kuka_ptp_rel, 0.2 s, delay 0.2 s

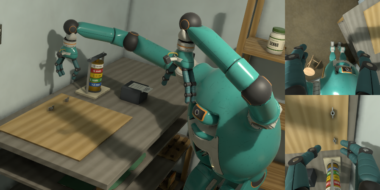R joints 77 94 -45 61 93 -99 48, 476 -625 967, -1 -2 -100, 52 -86 1, 50, tips 0 -39 146, 12 28 147, -12 28 147. L joints 140 60 -67 90 -57 115 -18, 423 121 1205, 0 0 -100, 0 -100 0, 126, tips 0 75 145, 12 -74 147, -12 -74 147. Torso joints 411. Base. Camera 1378 1222 1774, -55 -74 -39, -83 53 15

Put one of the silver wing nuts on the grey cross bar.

R: PTP_REL {A1 0.89, A2 -5.92, A3 -0.77, A4 -3.96, A5 -3.18, A6 2.19, A7 1.37}
R: GRIP(34.4)
R: SET_thumb({thumb_x 0.0, thumb_y -1.1, thumb_z -0.5})
R: SET_index({index_x 0.0, index_y -2.0, index_z -0.5})
R: SET_middle({middle_x 0.0, middle_y -2.0, middle_z -0.5})
L: PTP_REL {A1 0.04, A2 -0.04, A3 0.00, A4 0.01, A5 0.02, A6 0.00, A7 0.06}
